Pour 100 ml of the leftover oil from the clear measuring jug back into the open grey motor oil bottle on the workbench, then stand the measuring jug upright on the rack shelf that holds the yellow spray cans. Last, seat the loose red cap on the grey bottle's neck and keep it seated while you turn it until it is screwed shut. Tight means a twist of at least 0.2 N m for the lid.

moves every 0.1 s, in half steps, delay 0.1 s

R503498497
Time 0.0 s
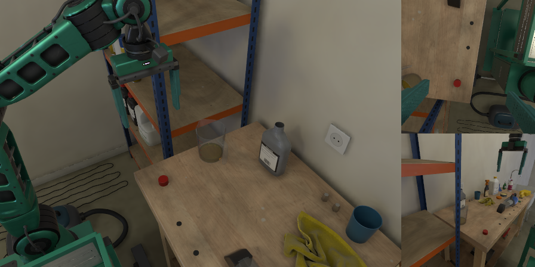C542 R466622401500600500413500450128e380595372

R511506500
R521516504500498497496
R540534511501496493500
R560552519503494486486
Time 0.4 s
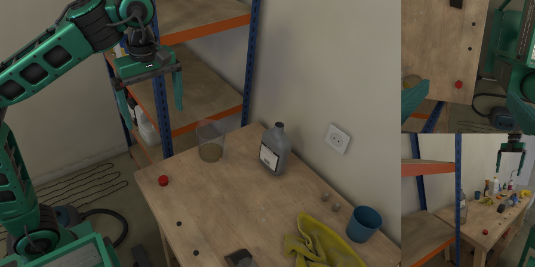C542 R469625402502600500414502450128e381595372

R570558523501494484500
R567550520501496484500
R565544519503496486500
R555538515504500487485
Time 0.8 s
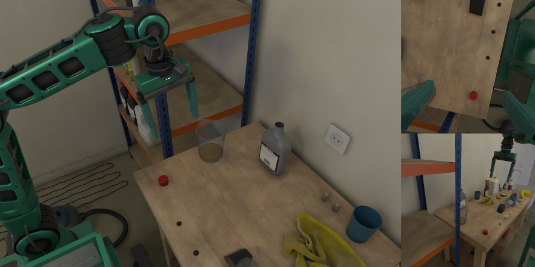C542 R483638407514599501417512446114e383595373

R545530514506504491500
R536522512507504493500e519504529
R534524514507506493500e522506544
R533524515506506494500e519508555
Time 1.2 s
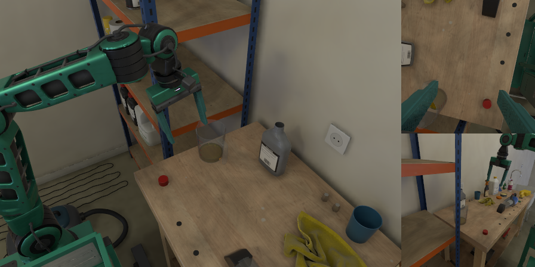C542 R489645410520598503416518449099e385595375

R531526517507508496482e512508562
R534532514510516496500e502510569
R537540519511524494500e491510575
R536542521513528493483e481510571
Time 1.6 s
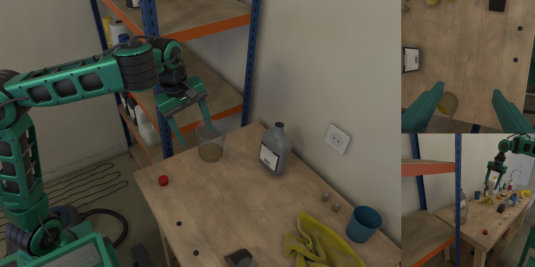C542 R495654415525597507412526461081e389598389

R540550525518536493500e475510568
R544562532525548491484e473512565
R541568535530554493500e471512558
R537568536531554494487e472510548
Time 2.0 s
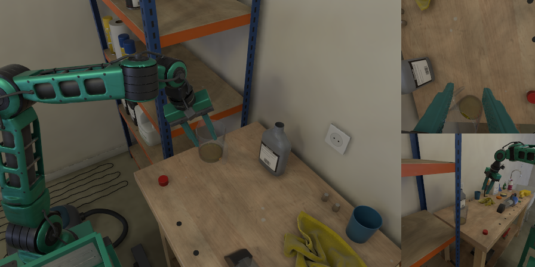C542 R502665421532594513406534491048e387599396

R534566536532552495500
R529566536534552497492
R523562536538552498500
R517560537540552499500
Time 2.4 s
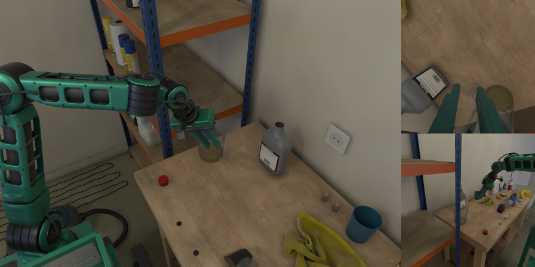C542 R508681430542588523414531540027e384600402

R513558532540550502500
R509554534541546504500
R506550531541544504500e486502514
R500544528540542505497
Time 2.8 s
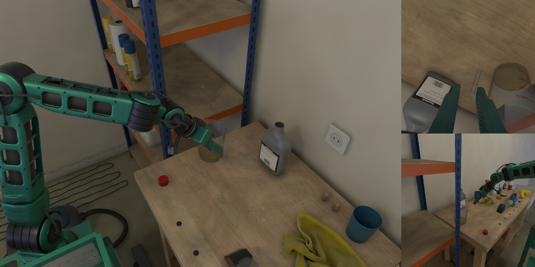C542 R509692438550581532434512574027e384600402

R499534521531534505497
R500520511521520504500
R500510506511508503497
R503504500
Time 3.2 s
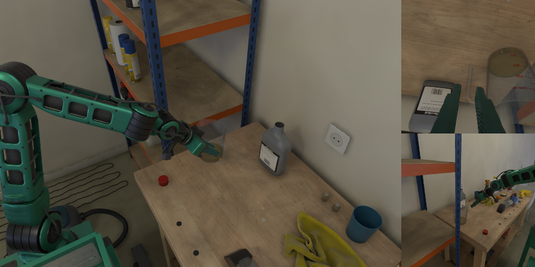C542 R509697441553576536448496585024e384600403

hold
hold
hold
hold
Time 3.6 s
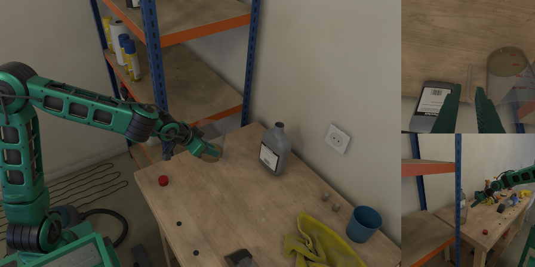C542 R509698441553576537448496585024e384600403

hold
hold
R506500497
hold
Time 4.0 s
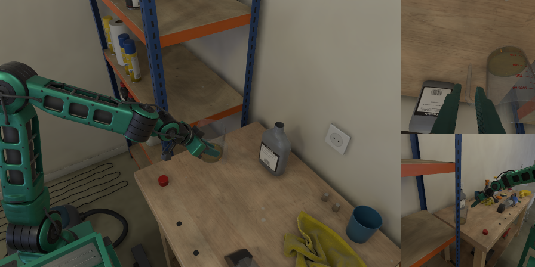C542 R509698441553576537448496585024e384600403

hold
hold
R509506503
R514516508500498500500
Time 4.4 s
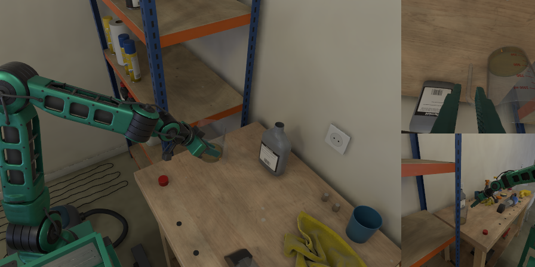C542 R510698441553576537448496585024e385601404

R527532518500494500500
R536546524500494500500
R539556526499496501500
R536548524500498500500
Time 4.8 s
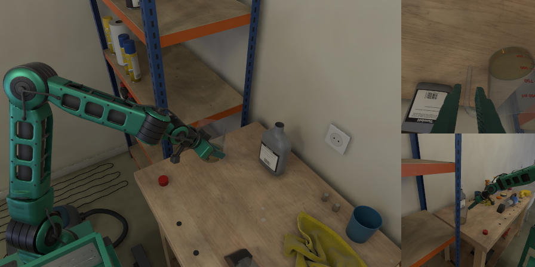C542 R516707446552577538445496583024e394607414

R531542519
R524532515
R516520510
R511510503500500500500
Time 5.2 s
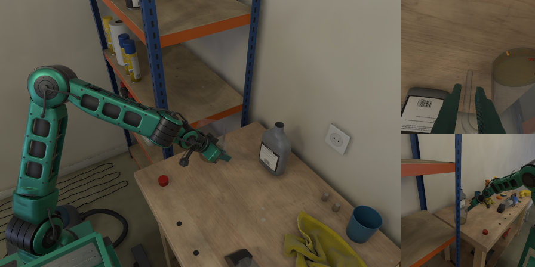C542 R521714450552577538444496583024e401612421

R506506500
hold
hold
R501498499500500500476
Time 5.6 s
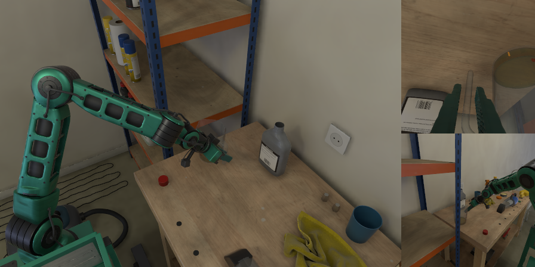C542 R521715451552577538444496583024e402612421

hold
hold
hold
hold
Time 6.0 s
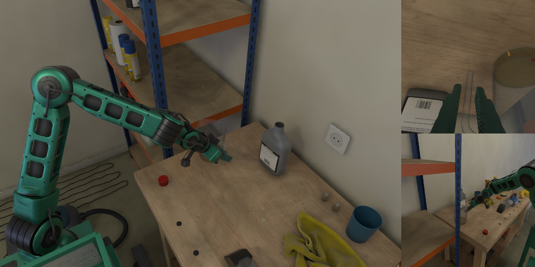C542 R521715451552577538444496583011e402612421

hold
hold
hold
R504486496
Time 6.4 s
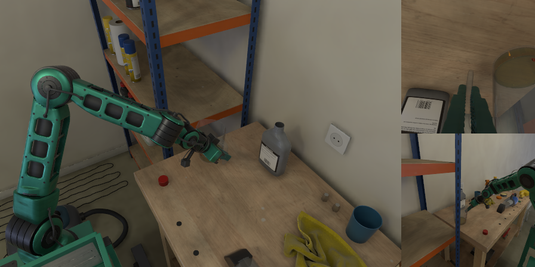C542 R521715451552577538444496583009e402612421

R510470490
R518444479e484490490
R528426469500498500500
R536414460496498496500
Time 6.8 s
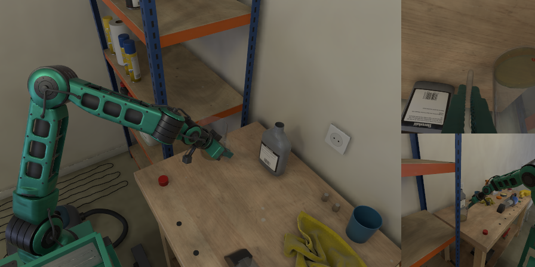C542 R525705447552577537444498583009e401610417

R543412453493498493500
R547414448489496489500
R553416446484496487500
R554416444481498485500e490502510
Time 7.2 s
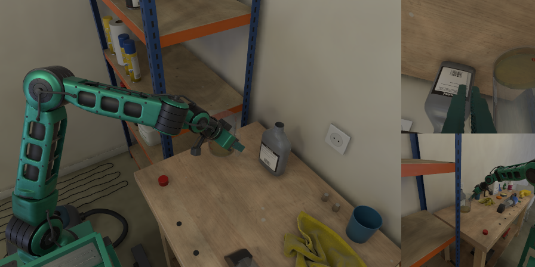C542 R534687437556577531442510581009e402608412

R557420444479498482500
R560420444476496479500
R563422444474496481500
R566426450476496479500
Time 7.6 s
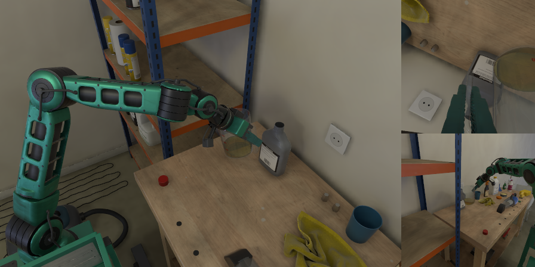C542 R547670425566573519442533575009e405610414

R567428454474496478500
R570432459474496478500
R575436466474496478500
R579444476474498478500
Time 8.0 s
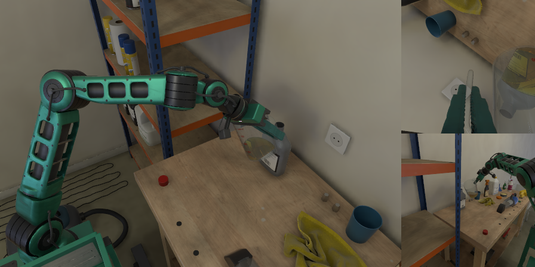C542 R559657417576565509447554565009e410613416

R586450489473496476500
R592462503474496478500e539552552
R594472513478498479500
R592482526480498480500
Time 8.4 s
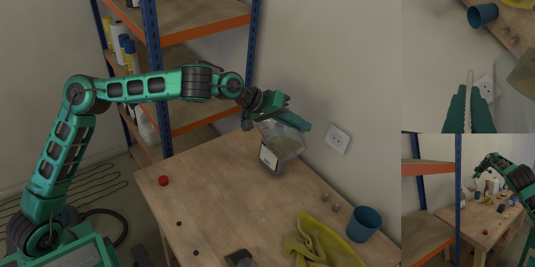C542 R580648417586551498457575550009e424624423

R585488527483498483500
R564498526489498489500
R540500516494500494500
R518498507
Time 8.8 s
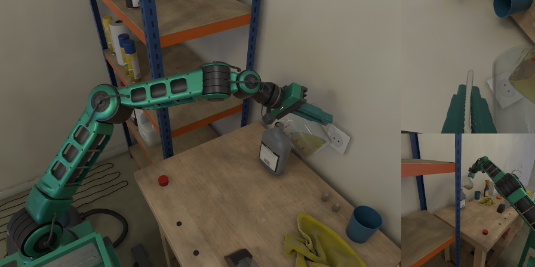C542 R593646422590542494464583542009e433632425

hold
hold
hold
hold
